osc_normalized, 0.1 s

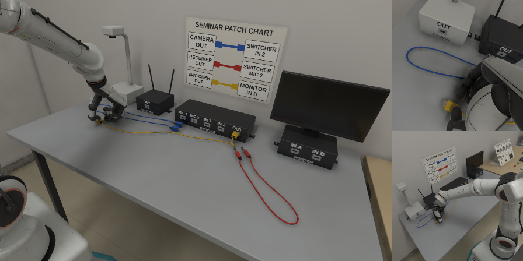R 507 267 7, -28 22 -94, 96 -4 -29, 6, tips 24 47 155, 25 88 157, 9 62 105, -14 57 94, -30 56 84. Base. Camera 41 -487 467, 73 45 -51, 56 -83 6

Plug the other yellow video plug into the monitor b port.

[-0.007, -0.002, -0.002, 0.000, 0.000, 0.000, 0.91, 0.000, 0.000, 0.000, 0.000, 0.000, 0.000, 0.000, 0.000, 0.000, 0.000, 0.000, 0.000, 0.000, 0.000, 0.000, 0.000, 0.000, 0.000]
